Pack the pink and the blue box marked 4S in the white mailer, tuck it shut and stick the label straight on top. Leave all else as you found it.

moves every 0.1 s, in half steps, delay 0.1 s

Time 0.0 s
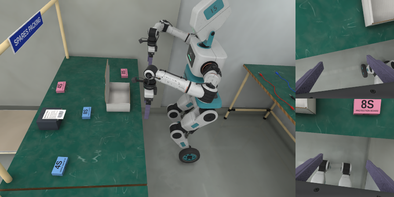C541 R520697579500600500498500600128e544641649 L516699454500600500498500600128e588643434

hold
R500496500 L500496500
R500484500e500482500 L500484500e500482500
R500466500e500466500 L500466500e500464500
R500454500e500456500 L500454500e500456500
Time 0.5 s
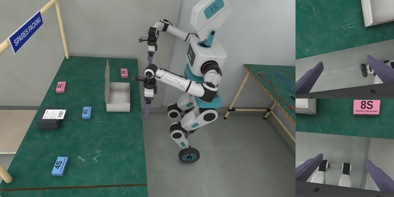C541 R520693579500600500498500600128e544637649 L516695454500600500498500600128e588639434

R500448500e501454498 L500448500e499456502
R501454498e501458498 L500456500e500460500
R501462498e500462500 L500460500e500462500
R500462500e500462500 L500462500e500462500
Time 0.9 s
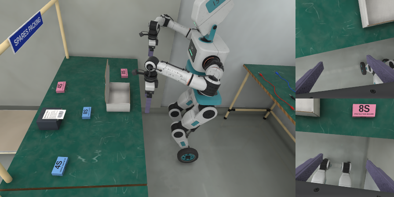C541 R520682579500600500498500600128e545627649 L516685454500600500498500600128e588630435

R499464502e500462500 L500464500e500462500
R500462500e500462500 L500464500e500462500
R500468500e499466502 L500468500e501464498
R500482500e499476502 L500480500e501472498
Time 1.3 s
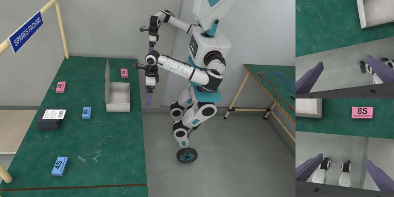C541 R520675579500600500498500600128e545621649 L516678454500600500498500600128e588624435

hold
hold
hold
hold
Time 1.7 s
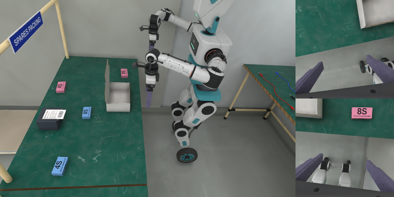C541 R520674579500600500498500600128e544618649 L516677454500600500498500600128e588620434

hold
L500500500 B500500503
B500500509
B500500518
B500500528
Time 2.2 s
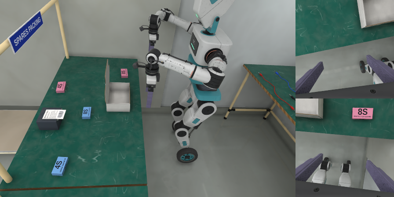C541 R520674578500600500497500600128e543618648 L517676453500600500497500600128e589620434

L501500498 B500500538
R500500497 L502500497 B500500546
B500500553
R501500498 B500500559
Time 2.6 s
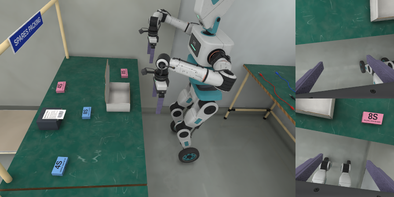C541 R519674566500600500486500599128e535618638 L530677441500600500486500599128e604620430

B500500565
B500500571
L503500500 B500500575
B500500578
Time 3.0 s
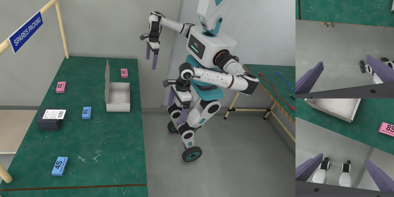C541 R522674541500600500464500593128e519618612 L561677422500600500464500593128e639620428

B500500579
B500500580
B500500580
B500500579
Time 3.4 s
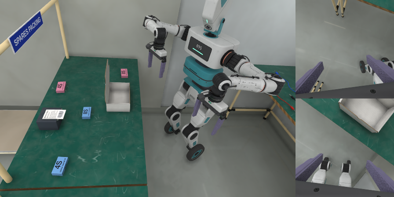C541 R531674516500600500443500582128e511618584 L598677409500600500442500582128e672621435

B500500576
B500500572
B500500567
B500500562
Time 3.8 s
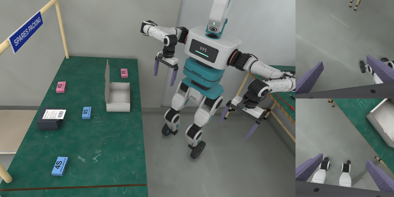C541 R543674497500600500427500569128e509618563 L630677406500600500427500568128e694621444

L498500499 B500500556
B500500548
B500500540
L497500500 B500500531
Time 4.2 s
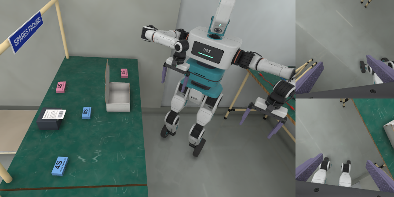C541 R556674483500600500416500555128e512618542 L657677408500600500416500555128e714620457

B500500522
B500500513
R497500500 L497500500 B501500504
B507500496
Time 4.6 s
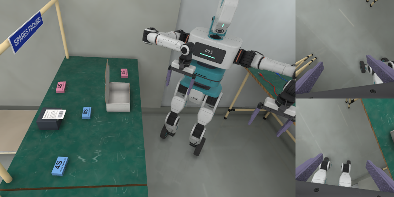C541 R562674477500600500413500549128e513618534 L668677411500600500413500549128e721620463

B518500489
R498502499 B530500483
B541499476
B549498471
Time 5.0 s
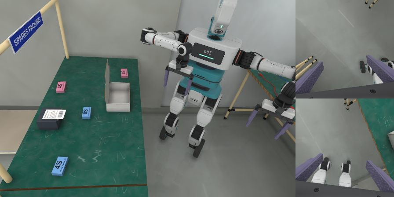C541 R556674474500600500414500551128e509618531 L660676404500600500414500551128e714620454

L497500498 B556498467
R497500500 B561498464
L498500499 B564498462
B565498461
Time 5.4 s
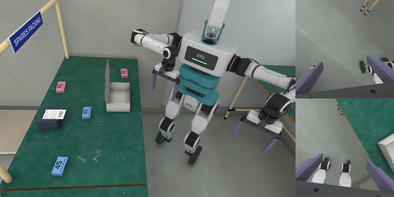C541 R534674461500600500420500559128e493618523 L631677381500600500420500559128e690620426

B565498461
B562498463
B557498466
B550498470
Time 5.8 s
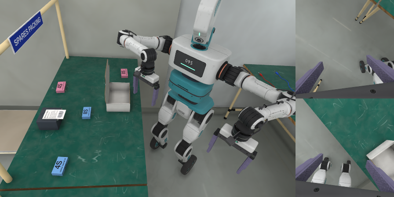C541 R507674449500600500427500568128e474618515 L594677358500600500427500568128e658620396

B542499475
R502500501 B532499481
B521500487
R503498500 L504498501 B510500494
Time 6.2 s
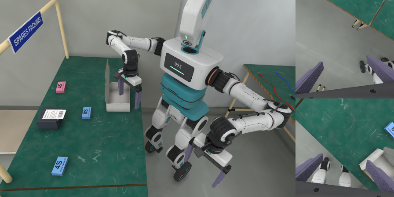C541 R488674442500600500433500574128e461618512 L567677345500600500433500574128e635620378

hold
L504500501
hold
hold
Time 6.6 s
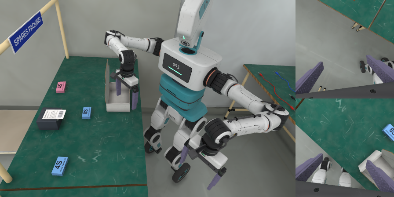C541 R487674442500600500434500575128e459618511 L565676344500600500433500575128e632620375

R479496511
R456492525
R431490538499502502500
R413492549500504503500
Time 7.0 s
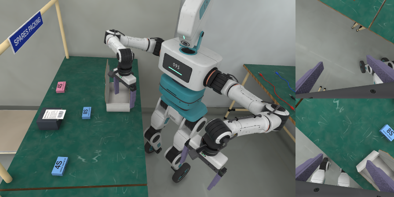C541 R482673444500600500434500575128e458618514 L565677344500600500433500575128e632620375

R401496558499504504500
R397502563498506506500
R398508566498508509500
R398514566500510510500e494510574
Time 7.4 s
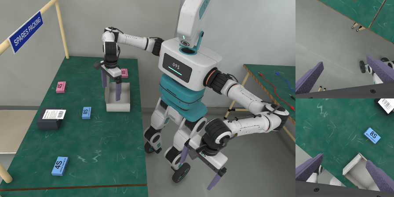C541 R461672456497600499436499577128e454621530 L565677344500600500433500575128e632620375

R398522566499512512500e498510572
R399526567498512513500
R401530568496512515500
R402534569496514515500
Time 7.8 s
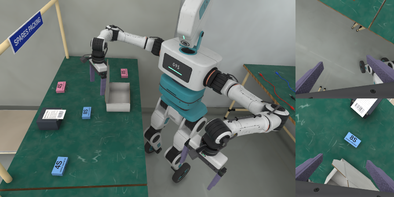C541 R439677471489599498443496582128e453624546 L565677344500600500433500575128e632620375

R405538569495516514500
R405540569494516515500
R406542567494514515500
R408544568494514515500
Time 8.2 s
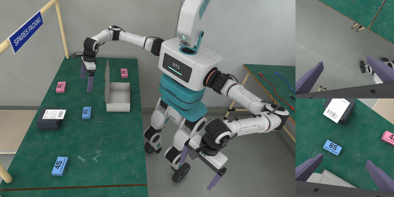C541 R418685486479598495453494588128e455629560 L565677344500600500433500575128e632620375

R408544571494516515500
R408544571494516515500
R411544571491514516500e518512539
R413544572491512516500e516506532
